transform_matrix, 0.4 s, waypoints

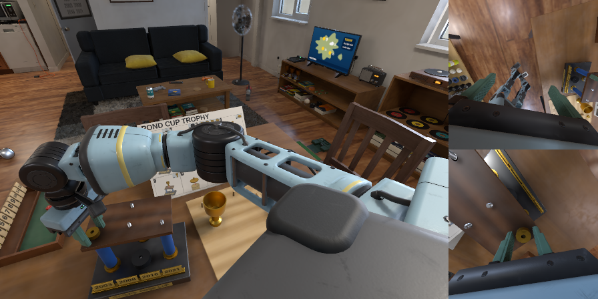R 558 -58 944, 0 0 -100, -52 86 0, 39. L 298 261 1200, 0 1 -100, 64 -77 -1, 110. Base. Head -46 37. Camera 123 -62 1415, 56 -57 -60, -72 -70 0
right matrix: -0.856 -0.517 -0.004 0.558 -0.517 0.856 0.000 -0.058 0.004 0.002 -1.000 0.944; gripper: 0.039
left matrix: 0.767 0.641 0.000 0.298 0.641 -0.767 0.011 0.261 0.007 -0.008 -1.000 1.200; gripper: 0.110
base: 0.000 0.000 0.000
head: -0.800 0.641

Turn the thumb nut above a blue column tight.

right matrix: -0.740 -0.672 -0.001 0.558 -0.672 0.740 -0.003 -0.058 0.003 -0.001 -1.000 0.944; gripper: 0.015
left matrix: 0.767 0.641 0.000 0.298 0.641 -0.767 0.010 0.261 0.007 -0.008 -1.000 1.200
